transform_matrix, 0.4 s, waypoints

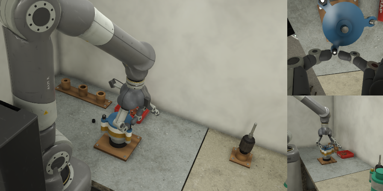R 371 -110 142, 0 0 -100, 97 -24 0, 13, tips 0 -20 158, 30 121 160, 0 17 160, -30 120 161. Camera -376 -415 853, 77 28 -58, 41 -90 11
matrix: 0.239 0.971 -0.003 0.371 0.971 -0.239 0.002 -0.110 0.001 -0.003 -1.000 0.142; gripper: 0.013; thumb: 0.000 -0.020 0.158; index: 0.030 0.121 0.160; middle: 0.000 0.017 0.160; ring: -0.030 0.120 0.161

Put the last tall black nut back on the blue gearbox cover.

matrix: 0.214 0.977 -0.003 0.373 0.977 -0.214 0.002 -0.106 0.001 -0.003 -1.000 0.159; index: 0.030 0.124 0.157; ring: -0.030 0.125 0.157
